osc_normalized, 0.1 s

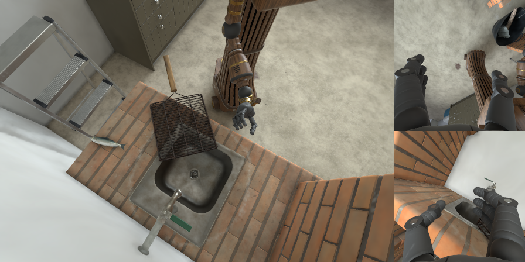R 600 -314 79, 90 -36 24, -44 -74 52, 55, tips 0 -37 145, 23 36 146, 0 36 147, -23 36 146. L 435 371 471, 0 0 -100, 0 -100 0, 126, tips 0 76 145, 23 -74 147, 0 -74 147, -23 -74 147. Camera 813 -616 874, -31 9 -95, 25 97 0

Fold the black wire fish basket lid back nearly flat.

[-0.127, -0.072, 0.012, 0.055, -0.011, -0.085, 0.12, 0.000, 0.000, 0.000, 0.000, 0.000, 0.000, 0.000, 0.000, 0.000, 0.000, 0.000, 0.000, 0.000, 0.000, 0.000, 0.000, 0.000, 0.000, -1.00, 0.000, 0.000, 0.000, 0.000, 0.000, 0.000, 0.000, 0.000, 0.000, 0.000, 0.000, 0.000]
